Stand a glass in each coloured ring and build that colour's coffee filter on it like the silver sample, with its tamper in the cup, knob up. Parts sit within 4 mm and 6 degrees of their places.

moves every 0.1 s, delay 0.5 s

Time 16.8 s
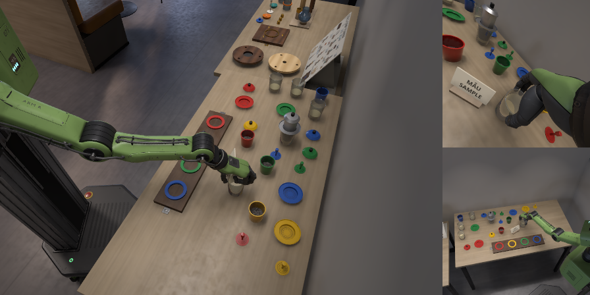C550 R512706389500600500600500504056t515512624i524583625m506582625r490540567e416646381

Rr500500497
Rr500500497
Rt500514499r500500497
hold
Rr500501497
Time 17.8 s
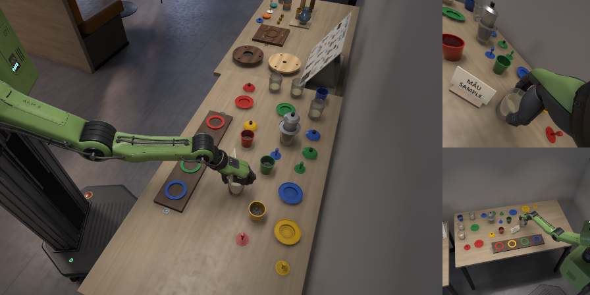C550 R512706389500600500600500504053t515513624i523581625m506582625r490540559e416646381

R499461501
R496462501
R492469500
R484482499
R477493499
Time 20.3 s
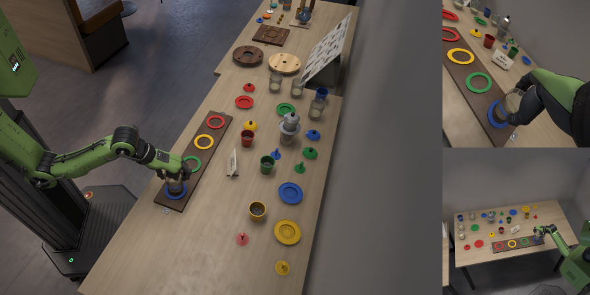C550 R460696387500600500600500503053t515513624i523581625m506582625r490542556e368674378

hold
hold
Rt501511499i500495500m500495500r500501500
Rt500504500i500498500m500498500
Rt500499500i500501500m500501500r500499500
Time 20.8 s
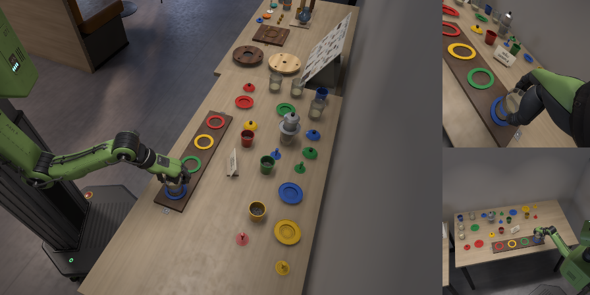C550 R459702387500600500600500504053t515513624i523581625m506582625r490542556e366675378

R500498500t500498500i500502500m500502500r500499500
R500491500t500497500i500503500m500503500
R500483500t500496500i500504500m500504500
R503476498500501500500t500490500i500508500m500508500r500499504
R508473495500502500500t500492500m500506500r500498506
R517479490500505500500r500498506
R524490485500507500500r500500506
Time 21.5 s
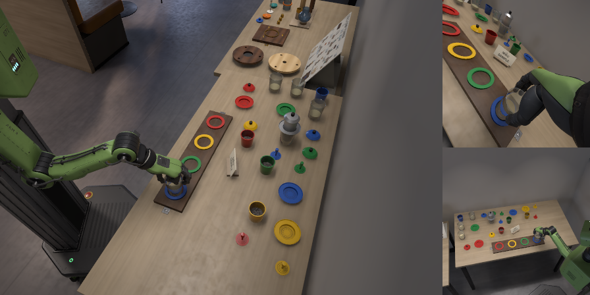C550 R459701387500600500600500503057t515512624i524584625m506584625r490542556e366675378

R528498482500507500500
R529502481500507500500
R527505483500506500500r500500501
R523507485500505500500
R517510488500504500500
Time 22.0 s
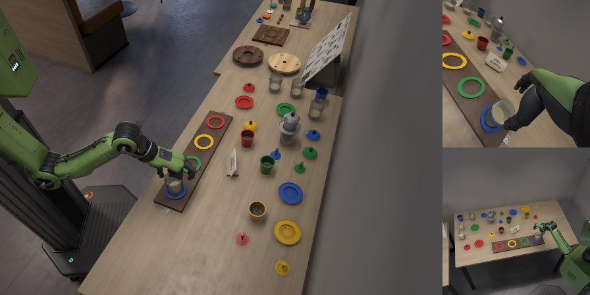C550 R465690384500600500600500498075t515502624i524592625m506592625r490540562e373673376

R512512491
R506508496
hold
R500500500
hold
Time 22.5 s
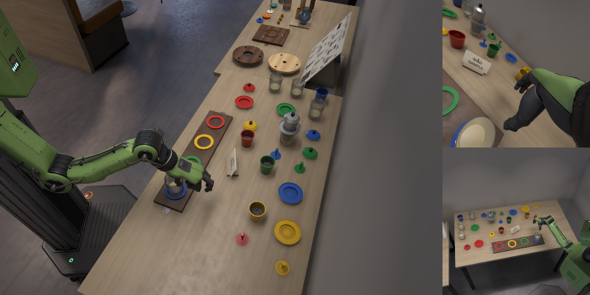C550 R479692375500600500599500487075t515502624i524592625m506592625r490540566e385669371

hold
B504500506
B511500516
R501500500500500500500 B520501529
R503502502 B528501540
B535501548
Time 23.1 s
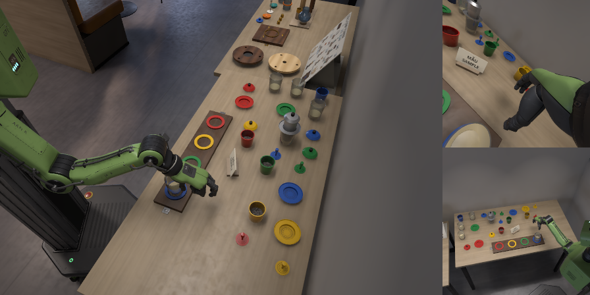C550 R481695374500600500599500486075t515502624i524592625m506592625r490540566e387668370

B540502556
B545503566
B549503572
R501500502 B552503574
B554504577
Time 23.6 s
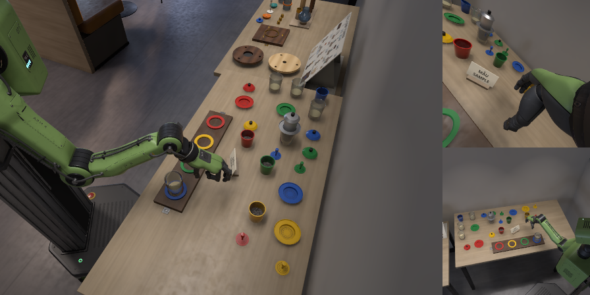C550 R494695390500600500600500496075t515502624i524592625m506592625r490540566e398668375

B555504579
B553504576
B551504573
B548503569
B544503561
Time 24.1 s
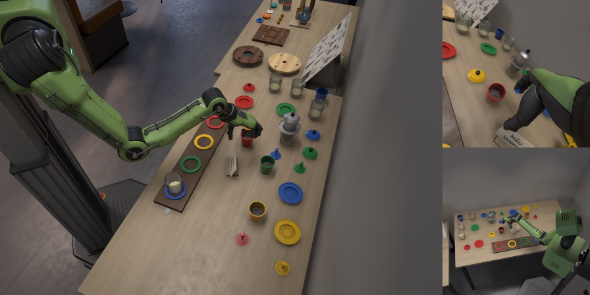C550 R522695437500600500598500521075t515502624i524592625m506592625r490540566e431668398

B538502554
B531502545
B524501535
R498499498 B516501523
B508501511
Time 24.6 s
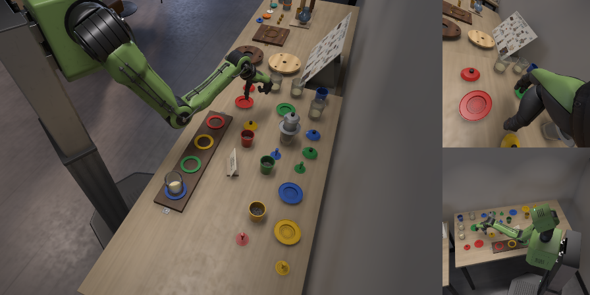C550 R537696495500600500588500548075t515502624i524592625m506592625r490540566e461668433

R499499497
hold
hold
hold
hold
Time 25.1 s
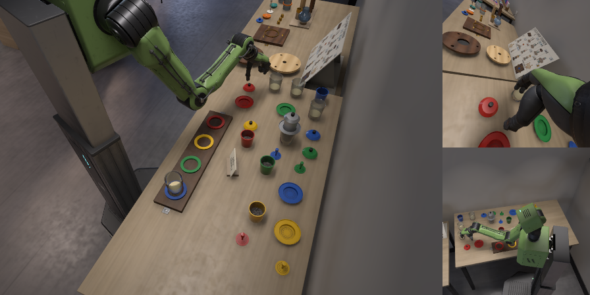C550 R539696524500600500581501559075t515502624i524592625m506592625r490540566e473668455

hold
R500499500
hold
hold
R501500501 B500500500
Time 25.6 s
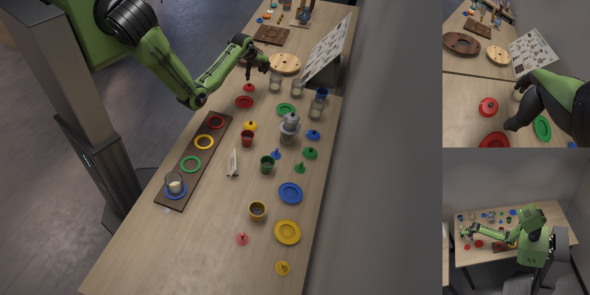C550 R538696524500600500581500559075t515502624i524592625m506592625r490540566e474668455

R509499502500502500500
R518498504500503500500
R525498505500504500500
R530499507500504500500
R536500508500505500500
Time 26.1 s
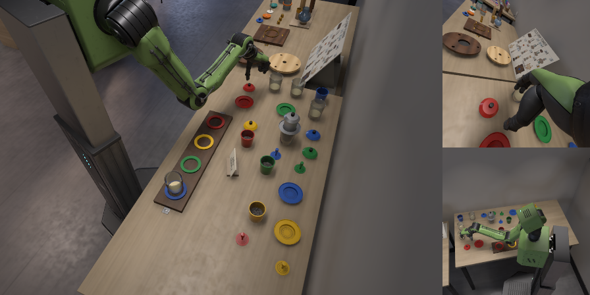C550 R538695524500600500581500559075t515502624i524592625m506592625r490540566e474668455

R540500509500505500500
R534499507500504499500
R524499504500503499500
R511500501
R503499500
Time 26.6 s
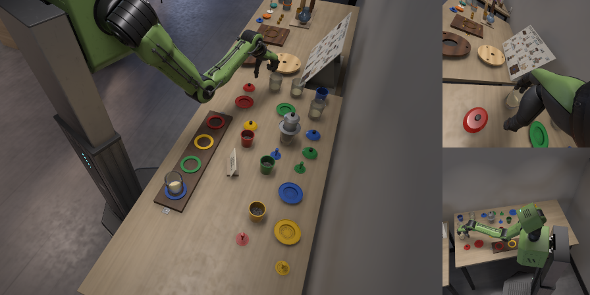C550 R550695527500600500584501554075t515502624i524592625m506592625r490540566e481663460

hold
hold
R499509499500500500500
R499518499
R498523499500499500500
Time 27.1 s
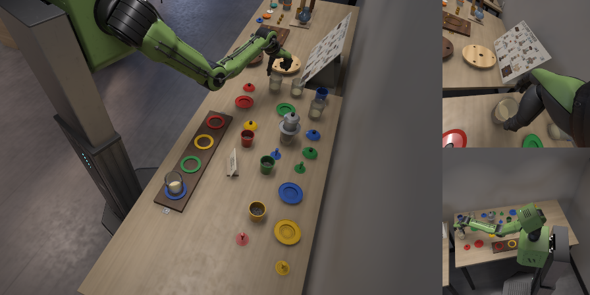C550 R563695530500600500587500549075t515502624i524592625m506592625r490540566e490655466

R499522500t500504500i500495500m500496500
R500517500t500512500i500488500m500488500
R500510501t500512500i500488500m500488500
R500505500t500511500i500494500m500490500
Rt500498500i500499500m500501500
